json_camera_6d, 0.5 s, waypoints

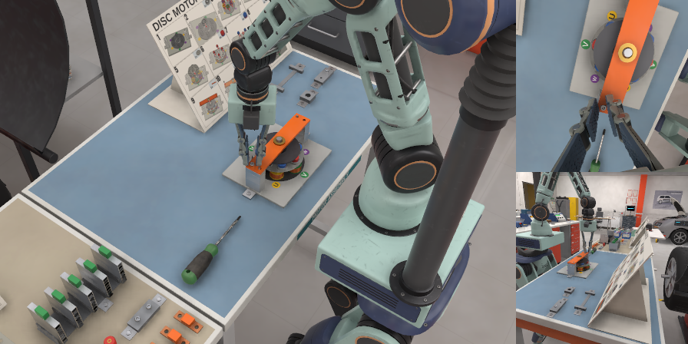R -13 -36 1296, -1 67 74, 100 5 -3, 17. Base. Camera 1039, 1 -67 -75
{"arm": {"position": [-0.013, -0.036, 1.296], "rotation": [0.057, -0.743, 0.667, 0.998, 0.050, -0.030], "gripper": 0.017}, "base": [0.000, 0.000, 0.000]}

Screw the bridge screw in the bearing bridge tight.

{"arm": {"position": [-0.019, -0.035, 1.294], "rotation": [-0.749, -0.498, 0.437, 0.662, -0.554, 0.505], "gripper": 0.017}, "base": [0.000, 0.000, 0.000]}
